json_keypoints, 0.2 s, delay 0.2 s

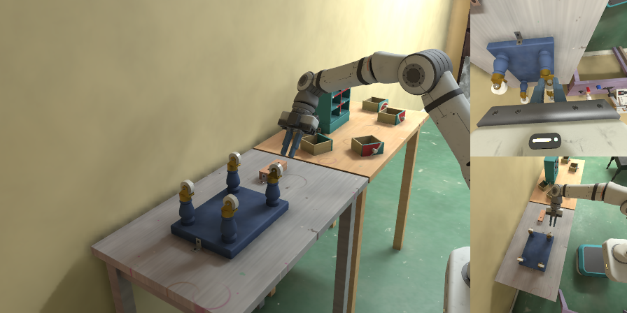R 644 -134 179, 12 63 -77, -98 18 0, 16. Camera 255 981 710, 41 -81 -42, -90 -44 -4
{"arm": {"points": [630.0, -209.1, 271.2, 661.8, -137.2, 178.7, 626.0, -130.6, 178.7]}}

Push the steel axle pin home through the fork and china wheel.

{"arm": {"points": [626.9, -228.4, 315.1, 676.8, -176.2, 211.1, 597.7, -161.6, 211.6]}}
